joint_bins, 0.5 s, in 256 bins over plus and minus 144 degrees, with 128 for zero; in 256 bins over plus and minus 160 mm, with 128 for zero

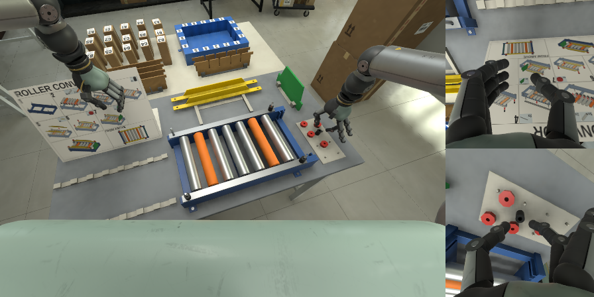R joints 94 48 -121 70 -64 12 -115, 588 -439 65, 0 0 -100, -66 -75 0, 32, tips 0 -26 145, 23 103 129, 0 24 147, -23 96 135. L joints 121 48 -133 87 -72 21 45, 568 400 215, 0 0 -100, -18 98 0, 38, tips 0 29 145, 23 -27 147, 0 -27 147, -23 -27 146. Torso joints 750. Base. Head 0 60. Camera 123 0 680, 50 0 -87, 0 -100 0

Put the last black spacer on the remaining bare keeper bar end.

128 128 128 128 128 128 128 65 128 128 128 128 128 128 128 128 128 128 128 128 128 128 128 128 128 128 128 78 128 128 128 128 128 128 128 128 128 128 128 128 128 128 128 128 128 128
